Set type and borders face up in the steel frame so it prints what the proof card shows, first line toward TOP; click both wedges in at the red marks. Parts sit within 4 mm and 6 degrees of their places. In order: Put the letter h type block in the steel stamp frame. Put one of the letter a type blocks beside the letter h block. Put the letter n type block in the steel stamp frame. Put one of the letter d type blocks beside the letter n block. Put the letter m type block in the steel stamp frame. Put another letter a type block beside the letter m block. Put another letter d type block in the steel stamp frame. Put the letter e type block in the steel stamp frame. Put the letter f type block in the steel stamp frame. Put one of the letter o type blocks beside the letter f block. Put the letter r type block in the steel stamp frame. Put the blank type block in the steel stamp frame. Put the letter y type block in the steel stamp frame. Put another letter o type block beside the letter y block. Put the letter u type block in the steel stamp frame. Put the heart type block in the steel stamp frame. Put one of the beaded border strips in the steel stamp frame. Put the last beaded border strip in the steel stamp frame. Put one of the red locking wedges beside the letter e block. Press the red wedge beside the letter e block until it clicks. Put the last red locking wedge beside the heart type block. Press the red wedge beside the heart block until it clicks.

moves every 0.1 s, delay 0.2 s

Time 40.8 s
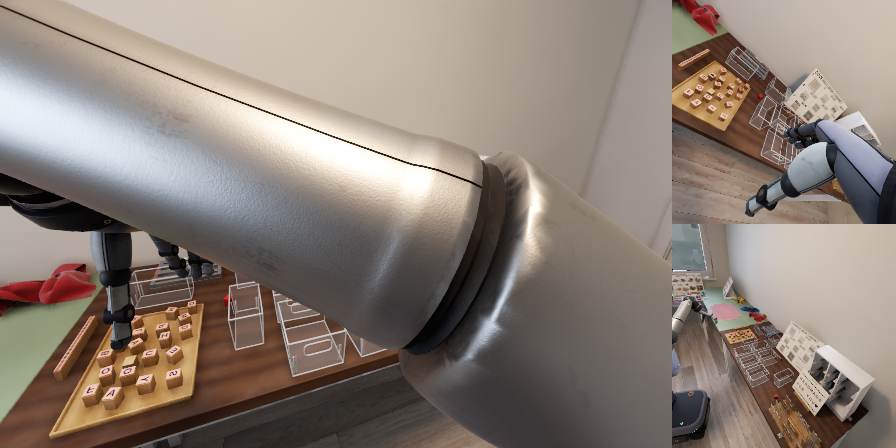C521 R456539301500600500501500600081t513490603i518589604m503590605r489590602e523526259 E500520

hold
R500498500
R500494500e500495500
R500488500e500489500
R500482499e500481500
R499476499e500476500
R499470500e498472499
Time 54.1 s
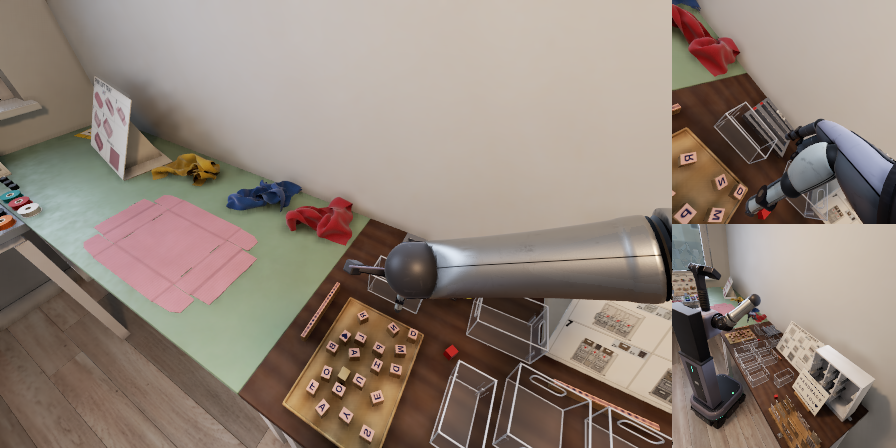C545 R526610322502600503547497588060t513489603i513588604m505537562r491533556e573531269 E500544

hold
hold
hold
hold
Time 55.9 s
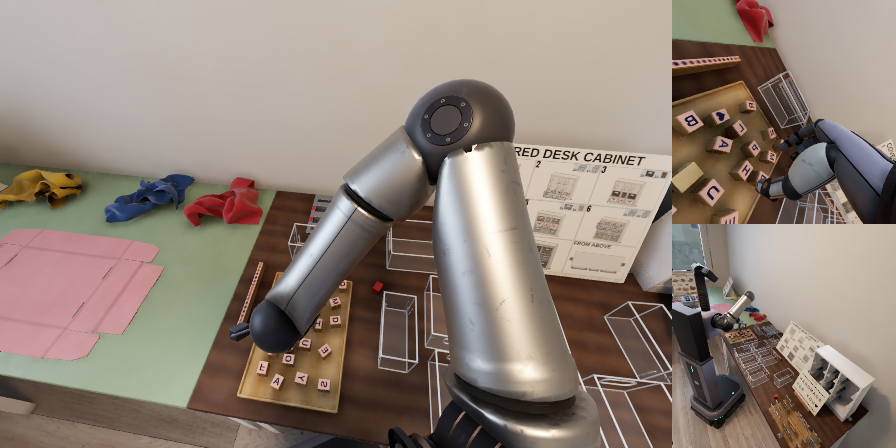C550 R486632304520598501514497599028t513509605i513563606m505537563r491533556e520534301 E480549

R500502499t500504500i500499500m500499500r500500499
Rt501516497i501488497m500500499r500500499
Rt499497501i498510502m500500501r500500501
Ri499507501
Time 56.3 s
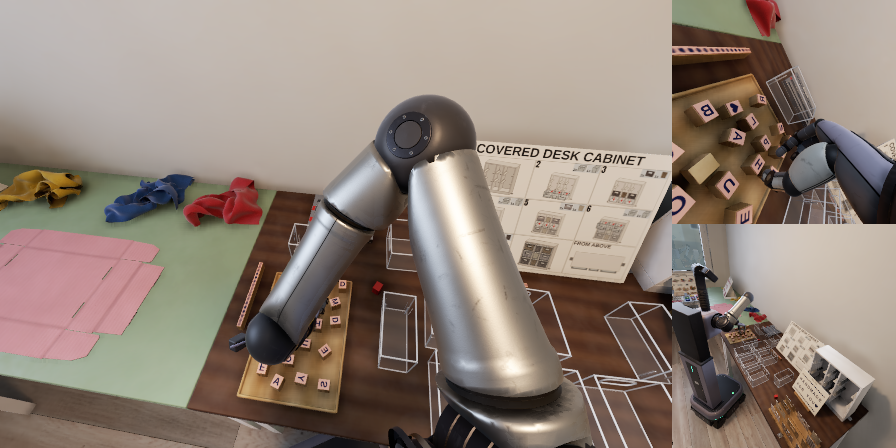C550 R485636303523597500514497599010t513521604i514551603m505537561r491533555e516537302 E480549

hold
hold
R500500500t500499500
hold
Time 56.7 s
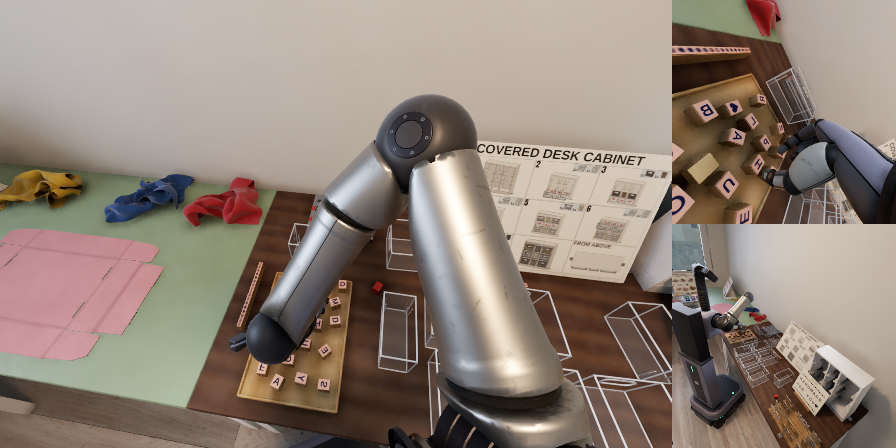C550 R485636303522597500514497599016t513519604i513559605m505537562r491533555e516537302 E480549

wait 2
R502502499
R503506499
R505511499
R504515498
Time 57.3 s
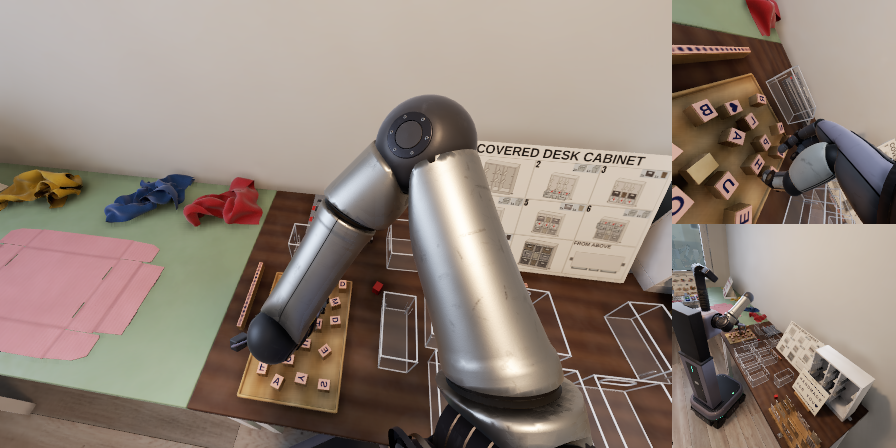C550 R486636303522597500514497599017t513519604i513560605m505537562r491533556e516537302 E480549

R503517499
R501519499
R500516500
R500513499
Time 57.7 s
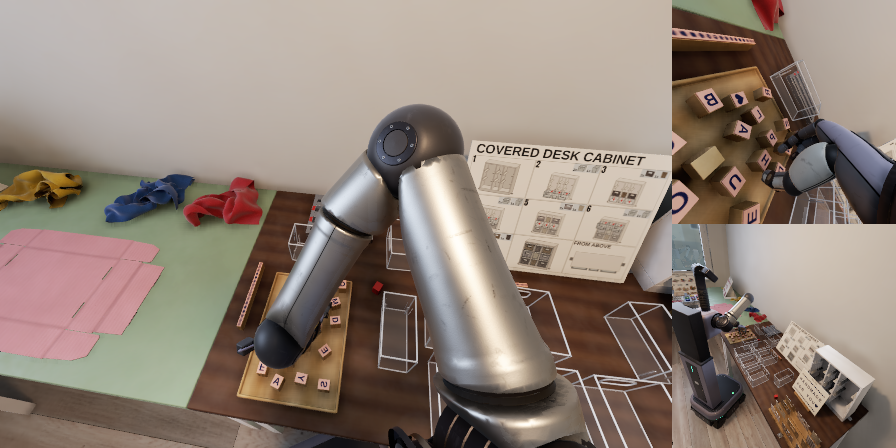C550 R487641303523597500514497599017t513519604i513560605m505537562r491533556e515540303 E480549

hold
hold
hold
hold
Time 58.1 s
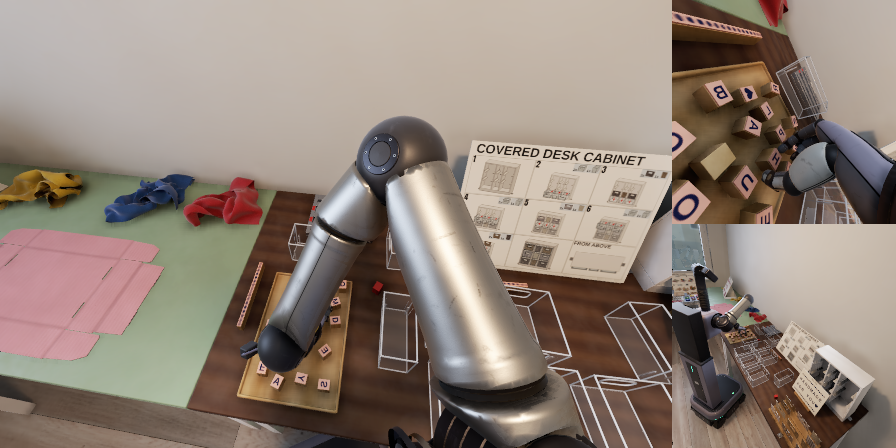C550 R487645303523597500514497599017t513519604i513560605m505537562r491533556e512543305 E480549

Rt500504500i500497500
Rt500505500i500496500
Rt500505500i500496500
Rt500505500i500496500
Rt500504500i500496500
Rt500499500i500499500
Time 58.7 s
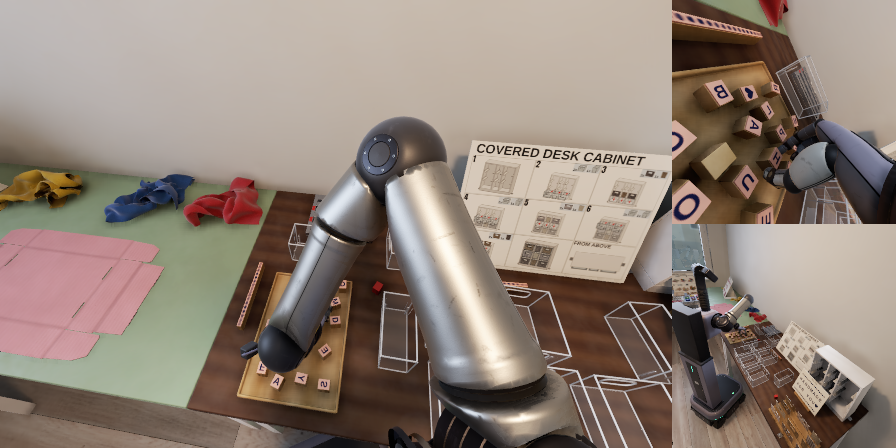C550 R487645303523597500514497599012t513523604i513557605m505537562r491533556e512544305 E480549

Rt500503499i500496499r500500499
Rt501508498i501492498m500500498r500500498
R499498500t501512497i501489497m500500497r500500497
R499489499t501511497
R499476499t501512497i502489497m500500497r500500498e514484496
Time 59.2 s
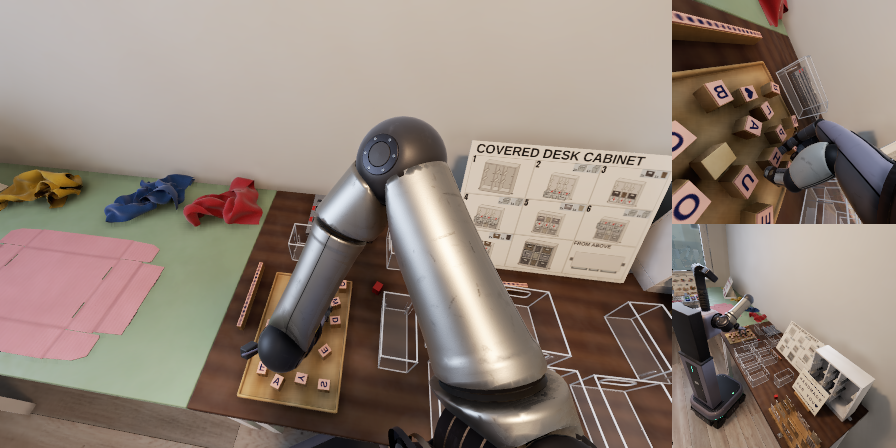C550 R487645303522597500514497599009t513524604i513555605m505537562r491534555e512544305 E480549

R500458499i502489497m500500497r500500498e524472490
R501446501r500500498e533464485
R502444506m500500497r500500498e539464483
R505451514500500499500
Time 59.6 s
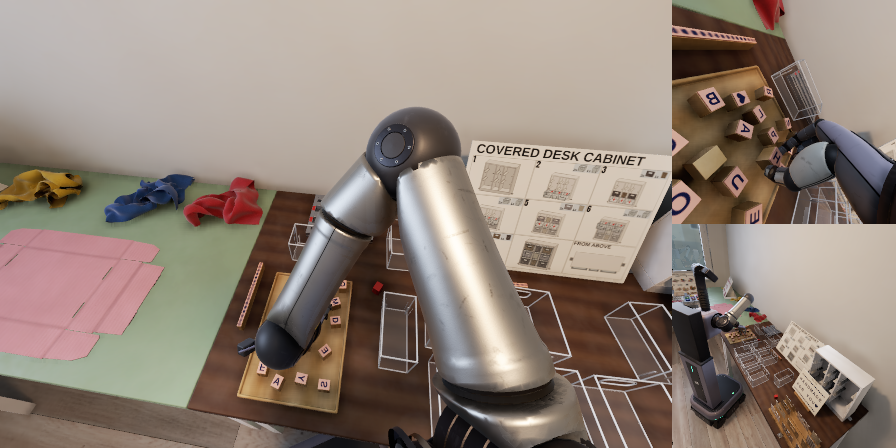C550 R487639303522597500514497599008t513525604i513555605m505537558r491534552e516540303 E480549

R512467531m500500498r500501498
R518482549m500500498r500501498
R524493566
R528498576
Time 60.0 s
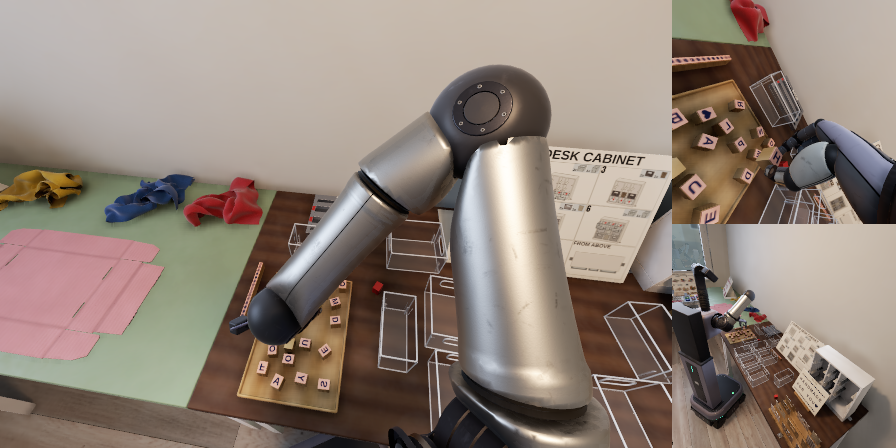C550 R489623307523597500514496599008t513525604i513555605m505537555r491534550e528529299 E480549

R531499581m500501499r500501499
R532499583
R532499584
R532499584
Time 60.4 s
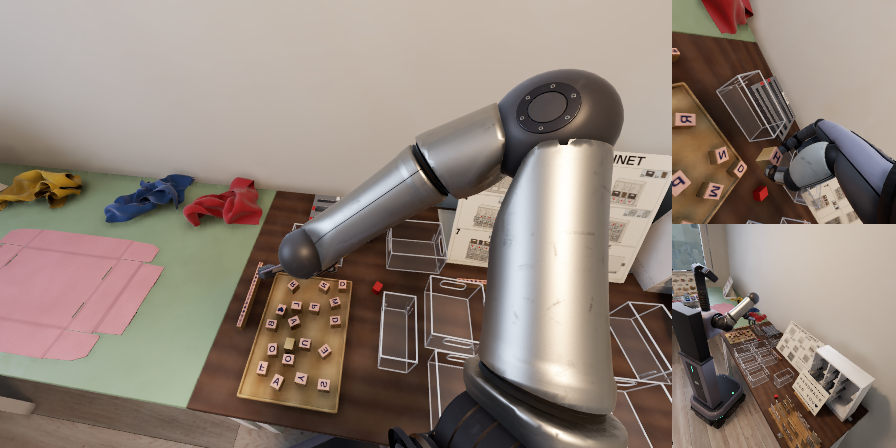C550 R497622329523597499514497599008t513525604i513555605m505537554r491535548e542531299 E480549

R532500584
R531502583
R530511580
R527522573
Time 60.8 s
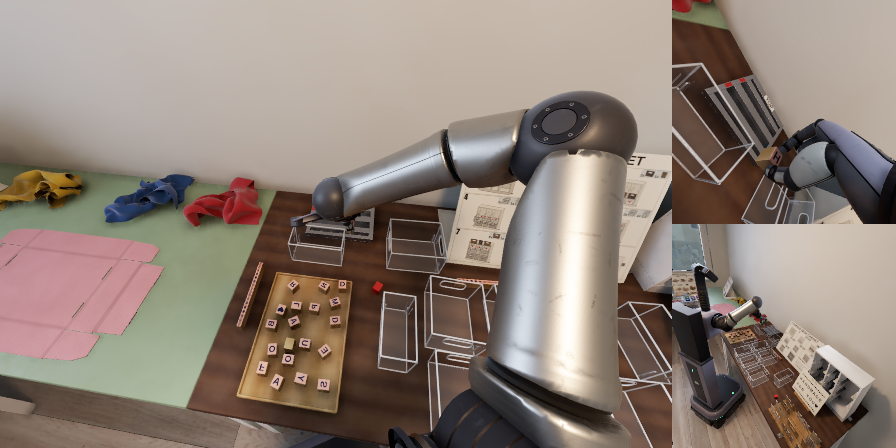C550 R507622355523597499514498599008t513525604i513555605m505538553r491535548e548537301 E480549

R521536557
R514545540
R507543521
R502534509
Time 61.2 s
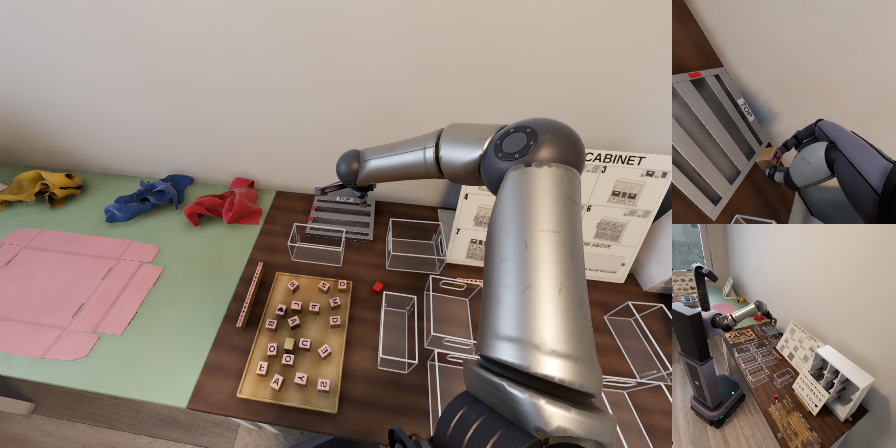C550 R516627379523597499514498599008t513525604i513555605m505538553r491535548e546546307 E480549

R499520502
hold
R499503499
hold
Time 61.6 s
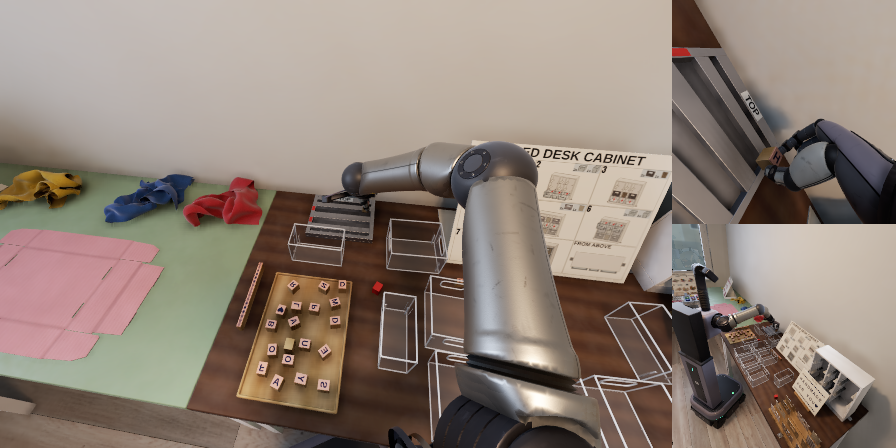C550 R518639384523597500514497599008t513525604i513555605m505538553r491535548e542555310 E480549

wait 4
R499498498
hold
hold
R499499499500501500500
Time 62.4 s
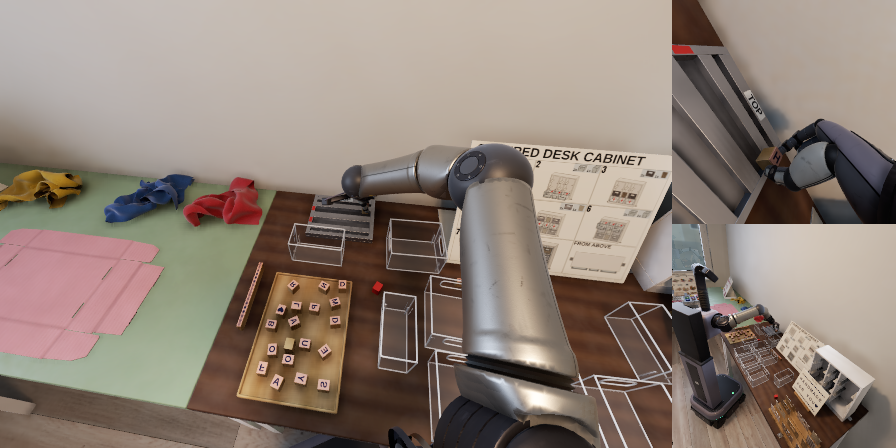C550 R518640384523597500514497599008t513525604i513555605m505538553r491535548e542555311 E480549

hold
R499499499
hold
R500500498500501500500
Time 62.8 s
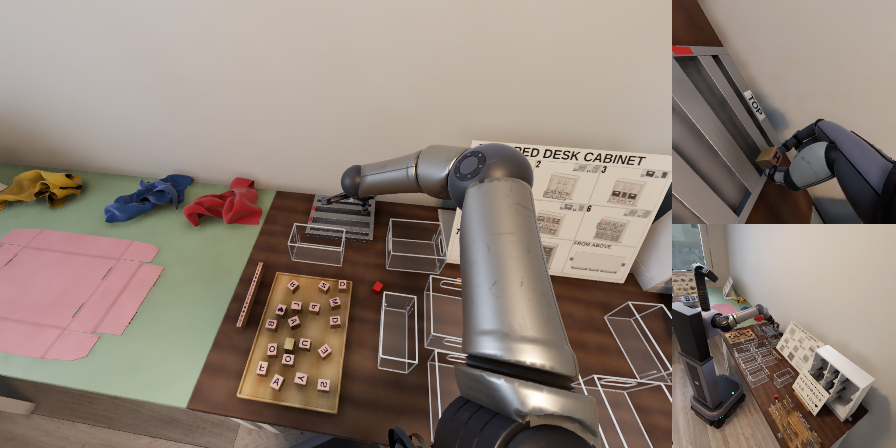C550 R518640384523597500514497599008t513525604i513555605m505538553r491535548e542555311 E480549

R501502497501503500500
R501504496501504500500
R502505497
R503505498
R504505498
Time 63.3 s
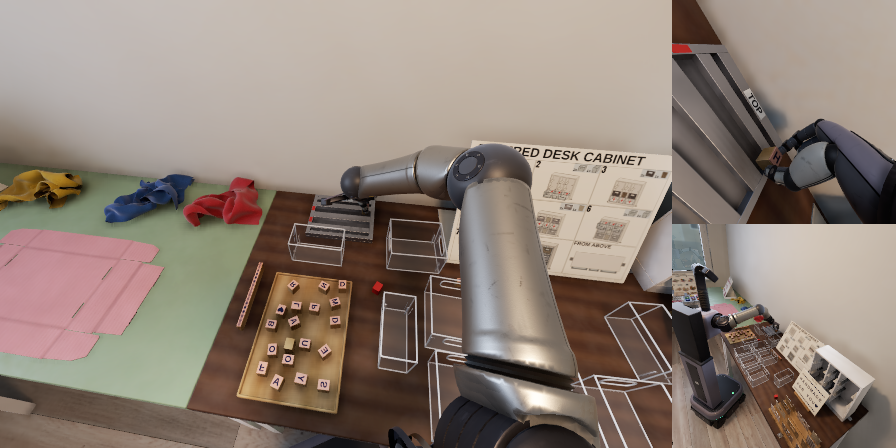C550 R518641384523597500517496599008t513525604i513555605m505538553r491535548e542555311 E480549

R504505498
R502506498
R501506499
R500504499
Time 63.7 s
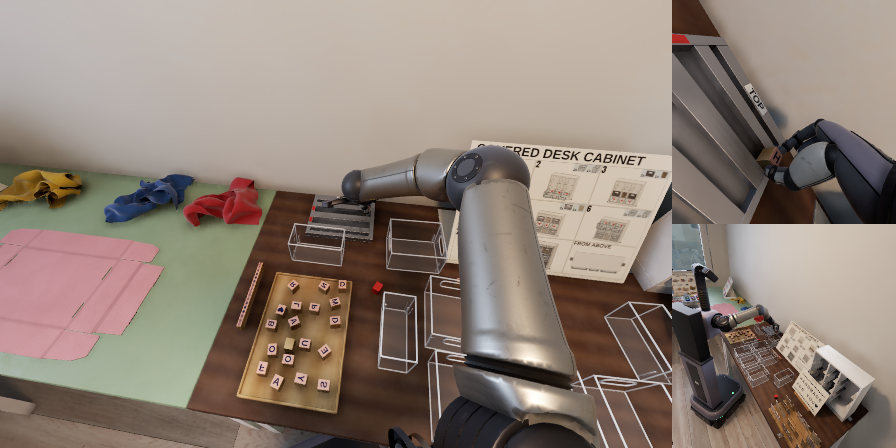C550 R520643384523597500518496598008t513525604i513555605m505538553r491535548e542556311 E480549

hold
hold
hold
Rt500510497i501490497r500501499
